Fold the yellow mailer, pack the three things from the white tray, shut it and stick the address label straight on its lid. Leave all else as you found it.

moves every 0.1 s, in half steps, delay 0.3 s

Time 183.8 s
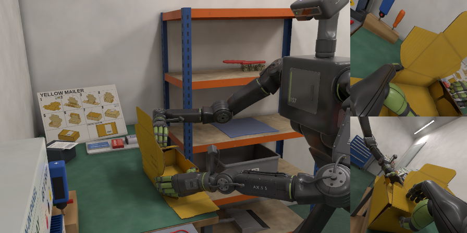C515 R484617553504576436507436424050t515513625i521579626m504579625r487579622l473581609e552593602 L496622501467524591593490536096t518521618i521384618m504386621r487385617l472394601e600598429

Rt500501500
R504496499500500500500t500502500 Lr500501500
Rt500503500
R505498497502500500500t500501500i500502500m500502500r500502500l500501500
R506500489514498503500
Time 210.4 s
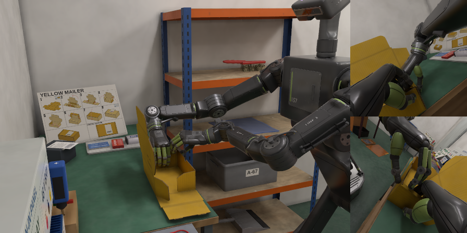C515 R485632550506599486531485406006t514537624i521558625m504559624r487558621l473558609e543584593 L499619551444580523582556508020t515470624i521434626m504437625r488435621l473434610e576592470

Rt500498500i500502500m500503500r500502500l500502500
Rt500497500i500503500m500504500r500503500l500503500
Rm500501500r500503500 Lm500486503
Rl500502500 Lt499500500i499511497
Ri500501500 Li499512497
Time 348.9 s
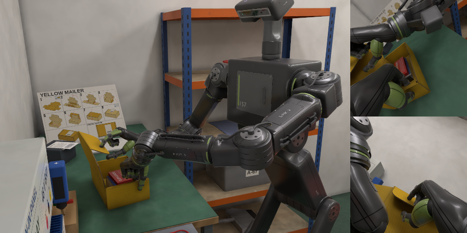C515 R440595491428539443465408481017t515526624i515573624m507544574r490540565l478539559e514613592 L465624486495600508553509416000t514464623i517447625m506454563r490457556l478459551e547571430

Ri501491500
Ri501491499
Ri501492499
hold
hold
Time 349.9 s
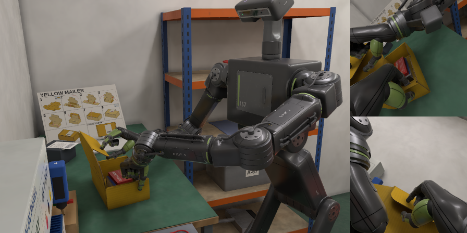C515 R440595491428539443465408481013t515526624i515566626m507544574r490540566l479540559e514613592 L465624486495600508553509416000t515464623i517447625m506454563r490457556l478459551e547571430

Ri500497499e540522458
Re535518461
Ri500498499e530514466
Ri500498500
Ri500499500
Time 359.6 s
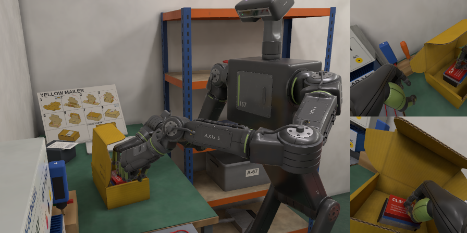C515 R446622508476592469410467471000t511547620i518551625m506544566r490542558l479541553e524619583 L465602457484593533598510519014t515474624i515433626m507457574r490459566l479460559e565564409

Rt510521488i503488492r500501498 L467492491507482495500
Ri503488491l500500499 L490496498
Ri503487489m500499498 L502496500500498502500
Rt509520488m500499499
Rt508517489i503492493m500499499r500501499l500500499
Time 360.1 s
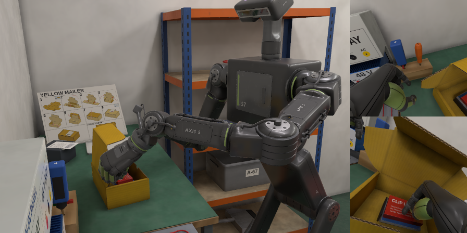C515 R446623508476592470410467471000t510558615i521530615m506546565r490543557l478542552e524619584 L452600454481590540590500543014t515474624i515433626m507457574r490459566l479460559e556562416

Rt506509495i500502502m500500498r500501498l500501498
Rt504502499i499509507m500501498
R502488502t503494503i498515510m500501498r499501498l500501498
R503468505502496500500t502487506i498520511m500501498r499501498
R503458513502492500500t501487505i499519510m500500499r500500499
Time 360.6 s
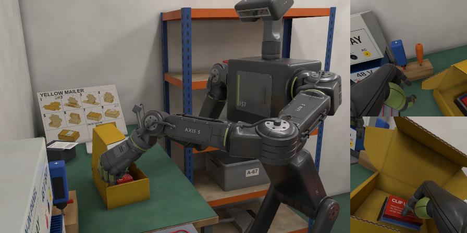C515 R446623508476592470410467471000t511561614i522524611m506549565r490544555l478542550e524619584 L452600454480590539590500544014t515474624i515433626m507457574r490459566l479460559e556562416

R504464528504488501500t500484505i500521510m500497502r500500503l501498502
R504474538506484499500t499481504i499521506m500496505r500497509l502496508 L502498500
R504478540506482499500t500481504i499520505m500496507r500497510l501497508
R504480540506482501500t500482503i498519503r500498506l501498506
R504482538506484499500t504490502i498512500m500499504l500500503
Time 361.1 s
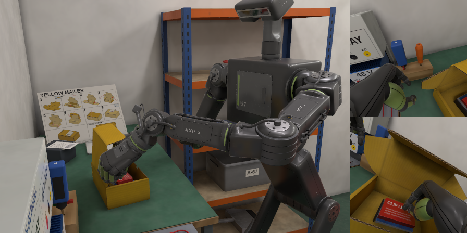C515 R446616511477593470412468466000t509551618i520543623m506549565r490544554l478543548e520617588 L452600454480590539590500544014t515474624i515433626m507457574r490459566l479460559e556562416

R503484542511486498500t504493501i498513500m500498503r500500502 L500498508
R500488547515486497500t504496501i498506498r500499503l500500502 L493500525
R497494551518488494500t502495501r500500502 L486502538
R494498554523490491500i500501499m501500501r500500502l500500502 L485502542
R493506552522492493500t501497501i499502500r500500501 L488500534
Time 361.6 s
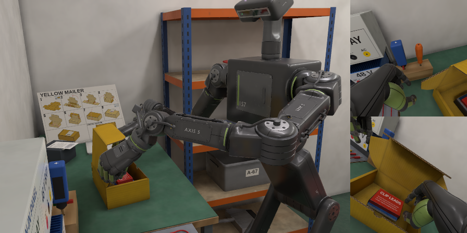C515 R447612524483595475419472449013t512528623i517567627m506544573r490541564l478539557e515607604 L451600455480590539590500544014t515474624i515433626m507457574r490459566l479460559e554562418

R495516540518494494500 L497498516
R501518525513496495500i499501500
R502508511t501500500l501500500 L504498499
hold
Ri500500499
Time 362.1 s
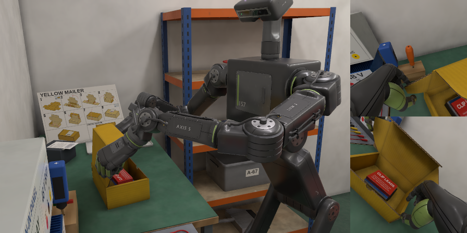C515 R445614537490599490422487439019t514523624i516570626m507544575r490540566l478539559e511600612 L448600463481590539590500544014t515474624i515433626m507457574r490459566l479460559e550563422

hold
R502504500
R502516502
R503518503 L512498503
R503514503i499500500 L530502511499498504500
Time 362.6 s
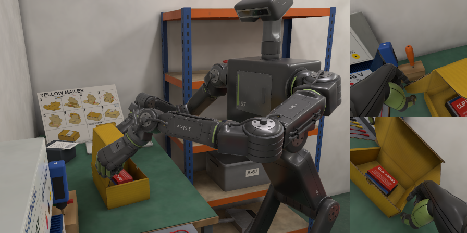C515 R445615539491599493422489438018t515523624i516570625m507544575r490540566l479539559e511599612 L448601463480590539590500544014t515474624i515433626m507457574r490459566l479460559e550563422

L543506518496496507500e523510478
L545508520496496507500e523510480
L541510527496496509500e519516488
L537512535494494511500i500501499
L531510544496494509500
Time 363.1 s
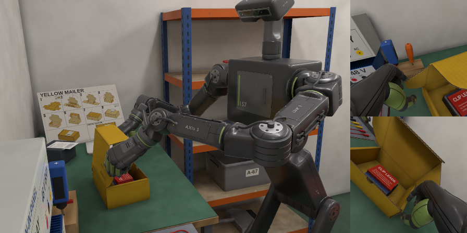C515 R445616539490599492423487438018t515523624i515570625m507544575r490540566l479539559e512600613 L455601466476590537589504546014t515474624i515432626m507457574r490459566l479460559e553564419

Ri499501501 L519506553496496507500i500503499
L504502556496498507500i500504499
Ri500501501 L490496555
Ri500501501 L481494549i500503500
L476492546500500500500i500503500e466494536
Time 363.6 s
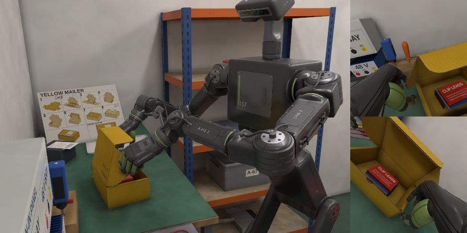C515 R444616539490599492423487438018t515523624i515569625m507544575r490540566l479539559e512600613 L462604476467589532585514550015t515474624i514431625m507457574r490459566l479460559e556570419

L478492536i501503500e471488529
Ri500502501 L490494518e486496515
Le497500503
L502498500
Li500499500
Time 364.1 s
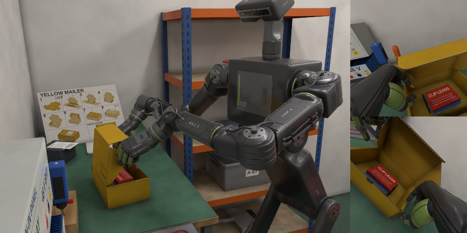C515 R444616539490599492423487438018t515523624i515569625m507544575r490540566l479539559e512600613 L456603487465589531585515550014t515474624i515434625m507457574r490459566l479460559e548570428

R503514503
Ri499502500
L505498495
Ri499502500 L514500481i500499500
L519500469
L516494465i499498500
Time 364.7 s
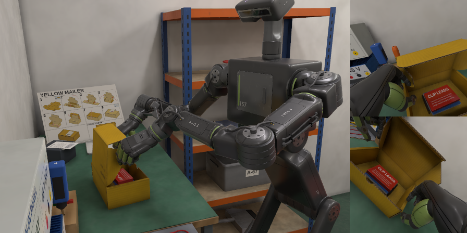C515 R445616539490599492423487438018t515523624i515570626m507544575r490540566l479539559e512600613 L457603487465589531585516550013t515474624i515434625m507457574r490459566l479460559e547570428

R501502504 L512488466498500500500i499498501
R496480507499504496500 L505484466
R485462511491508494500t500503500i500497500m499500499 L500484471498500500500
R477458513484516490500t500501500i500498500
R472464516478522487500t501502500i501496499 L505494497
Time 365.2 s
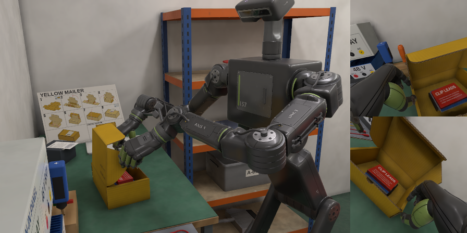C515 R445616539491599492422488438019t515523624i515571626m507544575r490540566l479539559e512599613 L460602479465589530585516550014t515474624i515432626m507457574r490459566l479460559e553569421

R471468518476524487500i500499500 Li500501499
R471470520476524489500t500501500i500499500
R469470520476524489500m500500501
R468470514478522489500t500502500i500497500
R469470499480520489500t500501500i500499500
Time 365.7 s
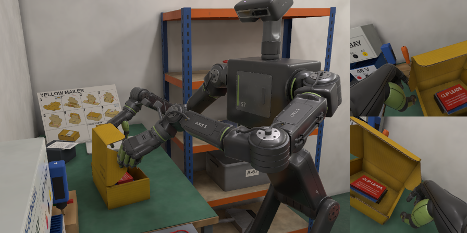C515 R438607543498597477413487453015t515525624i515568625m506544574r490540566l479539559e509599612 L460600476466589530585516550015t515474624i515432626m507457574r490459566l479460559e554568420

R476476478483516492500
R489486455
R498492452498504500500
R502496474 Li501500500
hold
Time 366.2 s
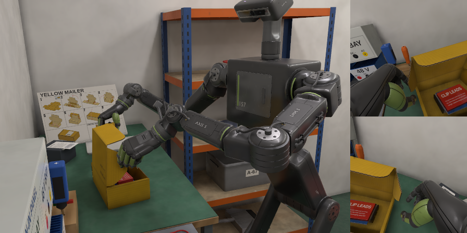C515 R429600543502591458404489473014t515527624i515567626m506544575r490540566l479539559e505600607 L460600476466589530585516550014t515474624i515433625m507457574r490459566l479460559e554568420

R502496500
R502496500 Li499500500
hold
R504498499
R514498493 L502500509
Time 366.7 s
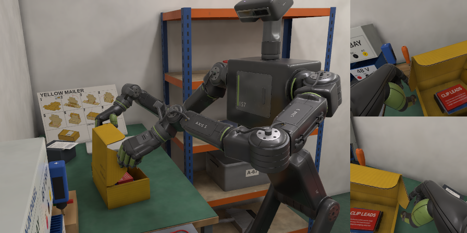C515 R428599536501590457404489475014t515527624i515567626m506544575r490540566l479539559e503600603 L460600476466589530585516550014t515474624i516433625m507457574r490459566l479460559e554569420

R526500485 L503500523e484496515
R531502480e510514490 L503502531
R529502480 L501502531i500501500
R528506484 L505508524
R524510493 L513512515
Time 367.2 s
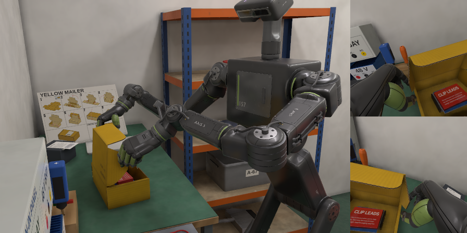C515 R432600534501590457404489475014t515527624i515568626m506544575r490540566l479539559e504602602 L460600480466589530585516550015t515474624i515432625m507457574r490459566l479460559e552568422

R523514499500498500500 L518516510500500500500i501501500
R521516505i500499499 L519516508
R519520508 L517518506
R515520507i499498499 L516518503
R509512504i499499500 L512512501
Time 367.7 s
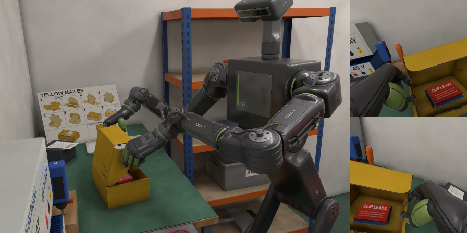C515 R438603532501590457404489475014t515527624i515568626m506544575r490540566l479539559e508604602 L462604485466589530585516550014t515474624i515432625m507457574r490459566l479460559e551571424

Li500501500
R502498500
hold
hold
Li499501500
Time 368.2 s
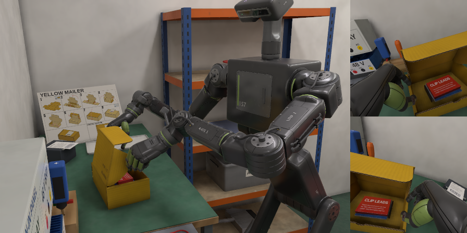C515 R440607534501590457404489475013t515527624i515567625m506544575r490540566l479539559e512606604 L464607485466589530585516550014t515474624i516433625m507457574r490459566l479460559e552574424

hold
R503498497 L500498498i499500500
Ri500500501
hold
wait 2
R492484500 L511492470501502504500t500502500i500497500
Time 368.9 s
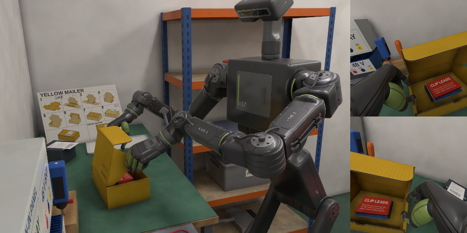C515 R440607534501590457404489475013t515527624i515567625m506544575r490540566l479539559e512606604 L464608485466589530585516550014t515474624i515434625m507457574r490459566l479460559e552574424

R480472500i500500499 L515486442500506508500t500503500i500495500e541488454
R476468499 L506478436500512510500i500496500e541478452
R475470501 L490472445498518508500t500503500i500497500
R474470507i500501500 L470466461495526505500
R474474509 L454460476493532505500t500502500i500499500
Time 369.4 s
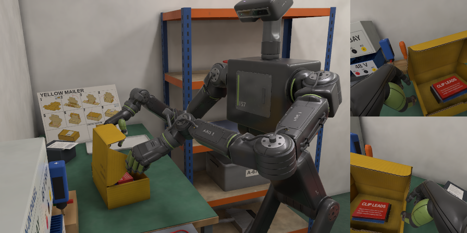C515 R437603534501590457404489475013t515527624i515567626m506544575r490540566l479539559e509604603 L466606477463588531586519547018t515476624i515430625m507457574r490459566l479460559e557573419

R485484505 L449458481493532505500i500499500
L450460485495532503500t500498500i500502500
R504496499 L460466506496524501500t501493499i501506499m500500499r500500499e468452517
L472478527496514501500t501500500i500501500m500500501r500501500e466470525
L487490524498508500500t500501500
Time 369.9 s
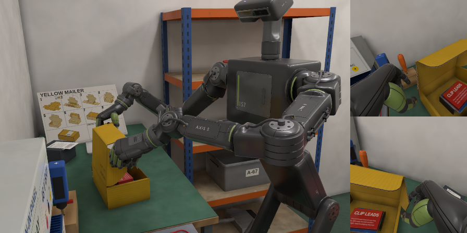C515 R430598535502590457404490475014t515527624i515567625m506544575r490540566l479539559e502600602 L455596469468588536594525522021t514478624i515428625m507457574r490459566l479460559e559562414

L498496508
hold
hold
Lr500499500
hold
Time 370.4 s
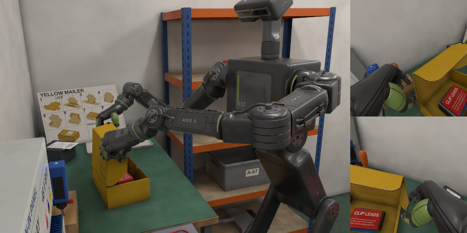C515 R430598535502590457404489475014t515527624i515567625m506544575r490540566l479539559e503600602 L449593472472589537596525511019t515477624i515429625m507457575r490460566l479460559e553554417

L502498500t500502500i500498500
R505496495 L499496506502496498500
R510494490 L493494513505494497500t500503500i500497500
R513494486 L494494519505494497500t501503500
R512494484 L496496520502494498500i500499500
R513494480 L500496520
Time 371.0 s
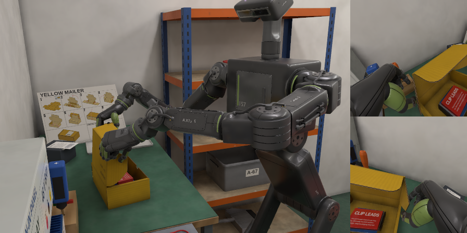C515 R431598534502590457404489475014t515527624i515567625m506544575r490540566l479539559e502600602 L448592473472588538596524514022t514479624i515428625m507457575r490460566l479460559e551555419

R514496481 L502498521499500504500
R517502489 L512504521493502513500t501495500i500505499m500500499r500500499
R518508500 L523508517489502520500t502491499i501509498m500500497r500500497l500500498
R520512504i500499500 L530510515488500526500t502488498i501511498
R519518506 L532514515486500528500t501501500i500499500m499500501r500500501l500501501
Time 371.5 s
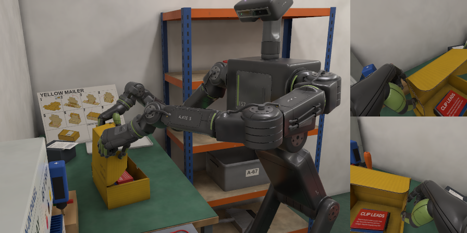C515 R433597530501590457404490475014t515527624i515567625m506544575r490540566l479539559e502601600 L447592478472588538596524517025t514481624i515426625m507457575r490460566l479460559e549556421

R519520508 L530516513485500530500t501504501i500496501l500500502e523556497
R517522508 L528518512487500530500t501506501i499495501m500500502l500500502
R515522507i500501500 L528522510488500528500t501505501i499497501
R515520507 L525522509489500524500
R511514505 L517516506493500515500t502502501
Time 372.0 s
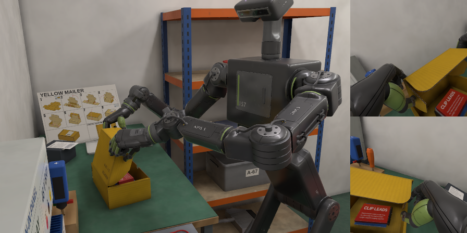C515 R438602532501590457404489475013t515527624i515567625m506544575r490540566l479539559e507604602 L453595482451583527587547511019t514477624i515429625m506457574r491460565l479461559e555568419

L508506502497500505500i500502500
Lt502500500
Lt502499500i501503499
Li501504499
R504500499 L506502501500500502500
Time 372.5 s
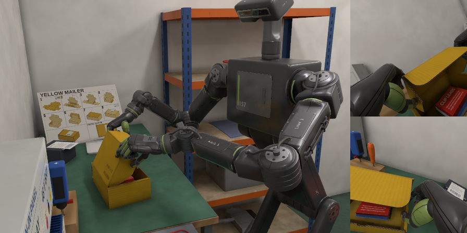C515 R440606533501590457404489475014t515527624i515567625m506544575r490540566l479539559e512606604 L457599484438575521578562507026t515481625i514424626m507457574r491460566l479461560e560580420

R507510504500498500500i499500501 L515508505496498509500t500497499
R512520509502492502500t500498500i499502501 L523514507493498513500t500495499i500505499
R518524520503480507500 L523512505495502497500t500497499i500504499
R522522529504472511500t500497500i500502500 L520504504498506479500t500502500i500499500
R525524526505470513500i500502499 L516500503501508469500t500505500i500497500
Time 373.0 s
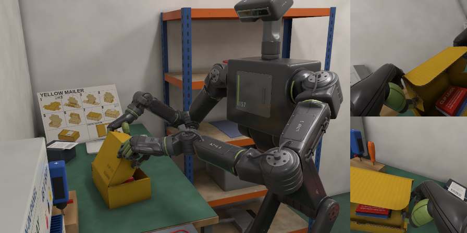C515 R441609534502590457405489472014t515526624i515568626m506544575r490540566l479539559e514606606 L459601485434573518574567505024t515480624i515425625m507457574r491460566l479461560e563585421

R523526515506474510500 L514498501503508466500t500507500i500495500e474422480
R515526507505486505500 L510494500508506465500t501507500i501497500e474426486
R506522501i501500500 L508494500510500465500i501498500e476442497
R502512498i500499500 L507492504514496466500e480450500
L507490506517494467500t500502500i501500500
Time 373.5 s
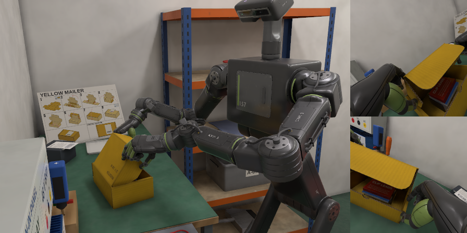C515 R446616540503592462414483451018t515524624i515571625m506544575r490540566l479539559e520604613 L463602485453585522588548501032t515484624i514419625m507457574r491460566l479461560e559573417

R504508499 L505490505517494467500
L505490505517492469500t500502500i501502501
L506490510514486472500i501503501
L505492513511480478500t500498500
L503496515505474489500t500492500i501510500m500500499r500500499l500500499
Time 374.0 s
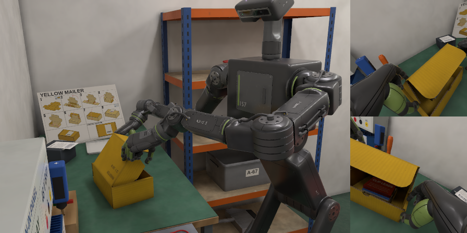C515 R446617540502592462415481451018t515524624i515570625m506544575r490540566l479539559e522605614 L465600487480592534598518511039t515488624i515413625m507457574r491460566l479461560e554560417

L501498516498466498500t500491500m500500497r499500497l500500498e476498525
L500498520496464501500e470494532
L498496520495468503500t500495500i500508500l500500498e472498533
L499496512497480503500t502507500i499500500m500500502r500500502l500500501e483504523
Ri500499501 Lt504508500
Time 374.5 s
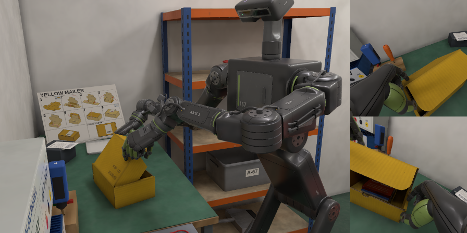C515 R446617540502592462415481451018t515524624i515570625m506544575r490540566l479539559e522605614 L465599490482592535593505535030t514482624i515418625m507457572r490460564l479461558e549558422

L499500504t507508501
Lt507505501i500499500l501500501
Lt508503501
Lt509501500
Lt509499500
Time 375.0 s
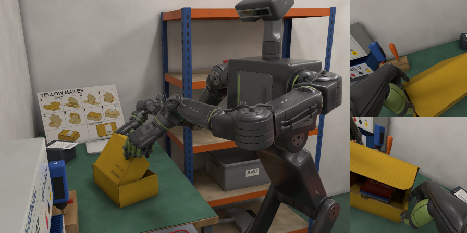C515 R446617540501592462415481451018t515524624i515570626m506544575r490540566l479539559e522605614 L465599492478592531589506546038t511490624i514419625m507457574r490460566l478461559e545557426

L502498500502504502500t508499500i501499500
L508498493503518503500
Ri500500499 L513498488504528501500i500498500
L516496485506530501500
L516494485509524498500t497500500i499499500
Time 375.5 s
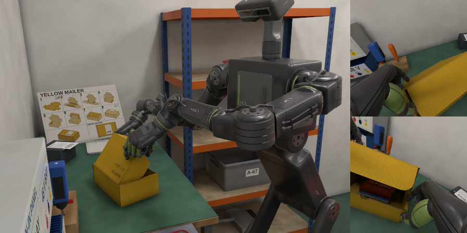C515 R446617540501592462415481451018t515524624i515570626m506544575r490540566l479539559e522605614 L465599491479592532590506542038t516491624i515419625m507457574r490460566l479461559e546558426

L512490490515512487500t495500500
L507484497517500479500t495501500i500501500
L506482501518494475500
L505484505517486479500t499497500i501503500e493486505
Ri500499501 L503488507511478488500t500491500i501508500m500500499r500500498l500500499
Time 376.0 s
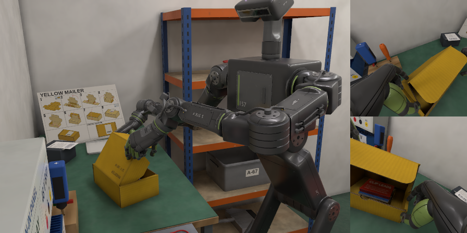C515 R446617540501592462415481451018t515524624i515570625m506544575r490540566l479539559e522605614 L469597489493589546597495525042t516491624i514413625m507457574r490460566l479461559e552557419

L502492511503472495500m500500497r500500497l500500498
L501496513500468498500t501493500i501508500l500500497
L499498512498468502500t501495500i501508500m500500497r500500497
L499498516497468503500t503494500m500500497l500500498
L499498516498472502500i500507500m500500497r500499497l500499498
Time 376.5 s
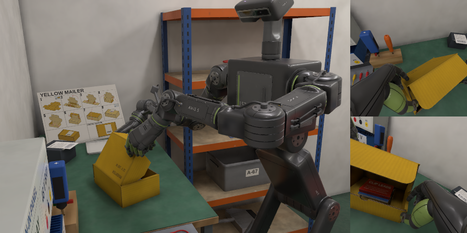C515 R446617540501592462415481451018t515524624i515570626m506544575r490540566l479539559e522605614 L469595491491585552588482544033t512484624i515417625m507456571r490460563l479461558e549554421

Lm500500497l500499498
R505510497501498496500i500498500 Lt510496501i499503500
Lt510497501i499501500
Lt510498501m500500501r500500501l501500501
L500502502502504500500t510499501i499500500m500500502l501501501
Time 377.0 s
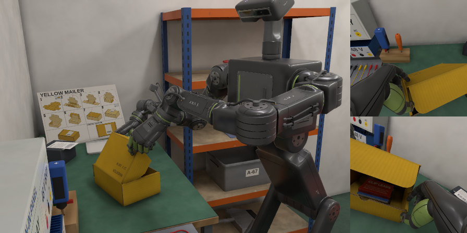C515 R446617540501592462415481451018t515524624i515570626m506544575r490540566l479539559e522605614 L468594493482586548579484559030t505484624i516421626m507456567r490459560l478460555e546554424

Ri501498500 L500500498504516501500m500500503r500500502l501501502e511496486
L502498492504526501500m500500503r500500502l500501502
L502498490502530500500t508499500r500500502
L502496490505528497500i500501500m500500502
L504494493510520492500t503501500i500500499m500500502r500500502l500500501
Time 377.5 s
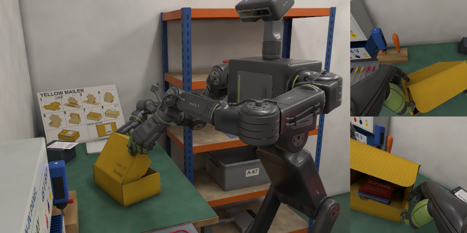C515 R446617540501592462415481451018t515524624i515570626m506544575r490540566l479539559e522605614 L469594492486585550584483551032t508485624i515419626m507457569r490459562l479460556e547554423

L503492497511508488500t501505500i500498500m500500503r500500502l500500502
L502492500509492488500t500506500i500498500r500500502
Ri500498499 L501492506505480489500r500500502
L500494510499472494500l501500501
L497498512494470499500i501502500
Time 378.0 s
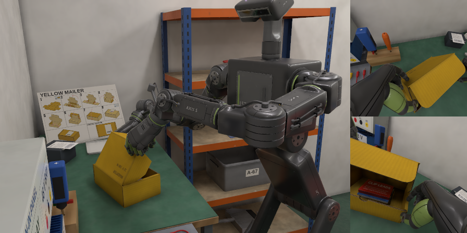C515 R446617540502592461415481451018t515524624i515570626m506544575r490540566l479539559e522605614 L469593491500582558590475535035t515486624i515417625m507457573r490459565l478461558e550554420

Ri499498500 L497500512494470501500
L500498510494476499500i500503500
L501498504498486500500
Li500503500
L502500498500500500500
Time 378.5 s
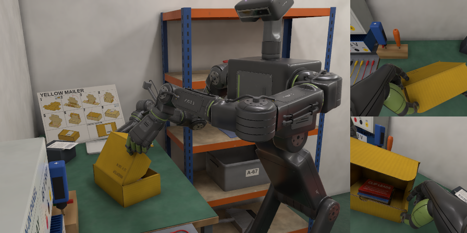C515 R446617540502592461415481451018t515524624i515570625m506544575r490540566l479539559e522605614 L468592494489583555577472558039t515490624i515416625m507457574r490459566l479461560e546552424

hold
L504500501497500503500t500497500i500503500
R505510497 L503502503492498510500t501492500i500508500m500500499r500500498l500500499e498490502
L505506503484496519500m500500498l500500498
R506512499i500498501 L507510504480496524500t500493500i500508500r500500497
L509512506480498526500t500493499i501508499m500500498
